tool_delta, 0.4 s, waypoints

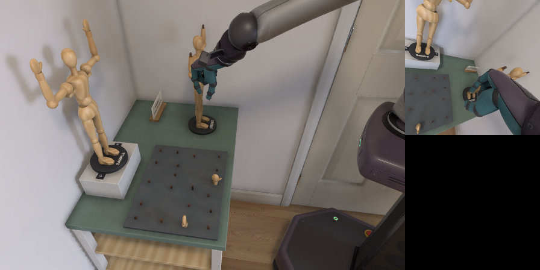R -1 439 668, -1 100 2, -70 -2 71, 12, tips 15 28 125, 15 65 125, 6 44 74, -10 40 66, -22 39 60. Camera 745, -1 67 74, 100 1 0

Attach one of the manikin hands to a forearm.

R529436610501499560499t501500499i500500500m500500500r500500500l500500500
